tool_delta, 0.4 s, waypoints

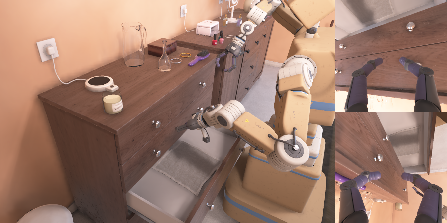R 287 508 1189, -48 86 -16, 50 11 -86, 42, tips 0 -30 130, 0 29 131. L 68 618 827, -47 64 61, -79 0 -61, 38, tips 0 27 146, 0 -27 147. Camera 1020, 0 55 84, 100 -1 0

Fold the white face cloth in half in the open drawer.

R543537625523492552501t500499500i500500500 L500500500500500500501t500500500i500500500
